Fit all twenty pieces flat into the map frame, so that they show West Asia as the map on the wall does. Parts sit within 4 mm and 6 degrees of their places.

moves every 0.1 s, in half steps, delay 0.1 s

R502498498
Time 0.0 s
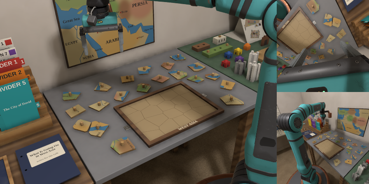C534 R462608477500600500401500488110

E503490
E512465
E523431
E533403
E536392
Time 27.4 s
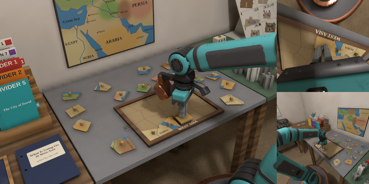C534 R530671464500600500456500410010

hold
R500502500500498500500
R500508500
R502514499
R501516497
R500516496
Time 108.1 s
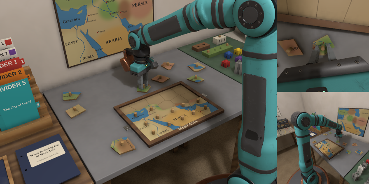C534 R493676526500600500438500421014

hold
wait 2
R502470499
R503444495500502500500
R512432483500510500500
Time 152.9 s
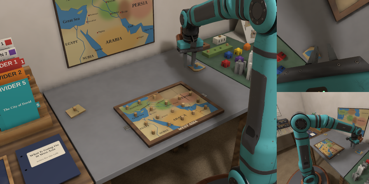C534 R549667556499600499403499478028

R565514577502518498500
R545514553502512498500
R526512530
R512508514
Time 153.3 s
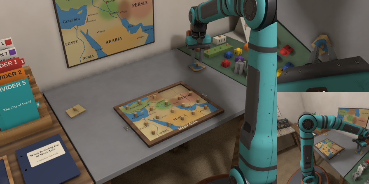C534 R560669568500600500401500487028

R505506505
hold
hold
hold
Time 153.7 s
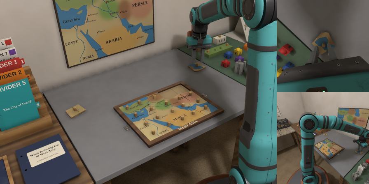C534 R561670569500600500401500488028

hold
hold
hold
R498498498
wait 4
R498514500
R496526500
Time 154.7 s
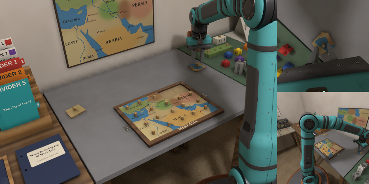C534 R560670569500600500401500488028

R496534500
R498528500
hold
hold
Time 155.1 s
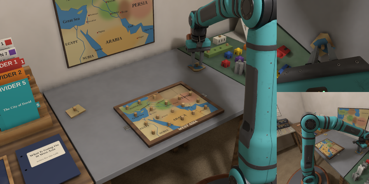C534 R560675569500600500401500488028

hold
R500500498500500500472
hold
hold
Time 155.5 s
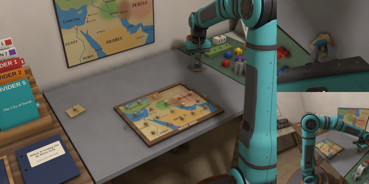C534 R560676569500600500401500488027

hold
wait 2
R500470498
R499446496
R490432483
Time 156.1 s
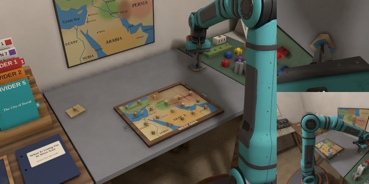C534 R560676569500600500401500488010

R477438461
R451458423
R427478388500498500500
R408490362
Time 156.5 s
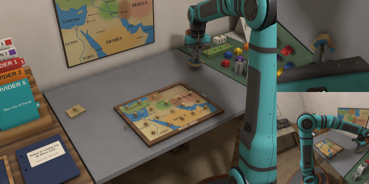C534 R557666565500600500401500488010

R402496351500496502500
R399498346
R400498345498496502500
R401498345
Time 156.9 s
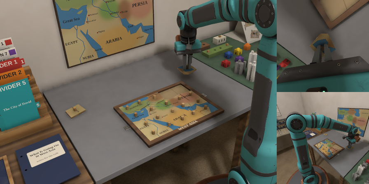C534 R542665543500600501401501486010

R403500347
R413510364500498502500
R428520386500498502500
R448526419
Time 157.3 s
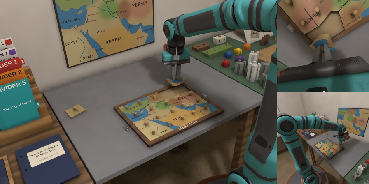C534 R527666520501600500401501485010

R468524446
R482520471
R492514487
hold
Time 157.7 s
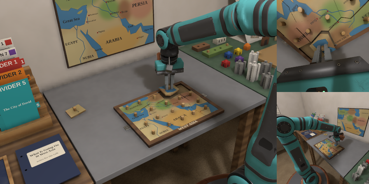C534 R520670510500600500401500484010

R500504498
hold
hold
hold
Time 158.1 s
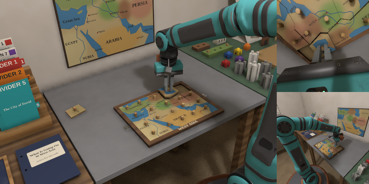C534 R520671509500600500401500484010

R500502498500498500500
R500506498
R500512498
R502514498
R501514496
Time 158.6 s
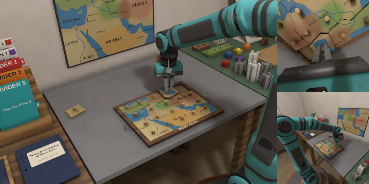C534 R520672509500600500401500483010

R499512496
hold
hold
hold
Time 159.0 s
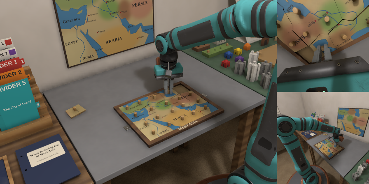C534 R520674509500600500401500483010

R500500498500500500512
hold
hold
hold
